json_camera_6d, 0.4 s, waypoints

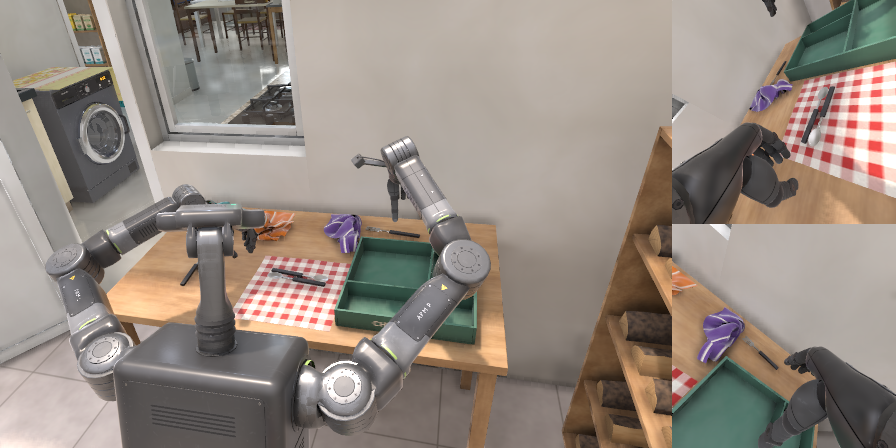R 165 -48 1246, 6 84 53, 21 -53 82, 96, tips 15 -12 123, 21 106 124, 4 106 125, -13 107 122, -28 104 102. L -268 77 1323, 6 84 54, -85 33 -41, 30, tips 15 -24 124, 21 -69 126, 4 -69 126, -13 -70 121, -27 -72 109. Base. Camera 1605, -6 -84 -53
{"right": {"position": [0.165, -0.048, 1.246], "rotation": [-0.976, -0.057, 0.209, 0.206, -0.533, 0.821], "gripper": 0.096, "thumb": [0.015, -0.012, 0.123], "index": [0.021, 0.106, 0.124], "middle": [0.004, 0.106, 0.125], "ring": [-0.013, 0.107, 0.122], "little": [-0.028, 0.104, 0.102]}, "left": {"position": [-0.268, 0.077, 1.323], "rotation": [0.525, 0.427, -0.736, -0.849, 0.329, -0.414], "gripper": 0.030, "thumb": [0.015, -0.024, 0.124], "index": [0.021, -0.069, 0.126], "middle": [0.004, -0.069, 0.126], "ring": [-0.013, -0.070, 0.121], "little": [-0.027, -0.072, 0.109]}, "base": [0.000, 0.000, 0.000]}

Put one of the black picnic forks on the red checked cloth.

{"right": {"position": [0.165, -0.048, 1.247], "rotation": [-0.976, -0.056, 0.209, 0.206, -0.533, 0.821], "gripper": 0.096, "thumb": [0.015, -0.012, 0.123], "index": [0.021, 0.106, 0.124], "middle": [0.004, 0.106, 0.125], "ring": [-0.013, 0.107, 0.122], "little": [-0.028, 0.104, 0.102]}, "left": {"position": [-0.368, 0.078, 1.352], "rotation": [0.071, 0.528, -0.846, -0.996, 0.089, -0.028], "gripper": 0.030, "thumb": [0.015, -0.024, 0.124], "index": [0.021, -0.069, 0.126], "middle": [0.004, -0.070, 0.126], "ring": [-0.013, -0.070, 0.121], "little": [-0.027, -0.072, 0.109]}, "base": [0.000, 0.000, 0.000]}
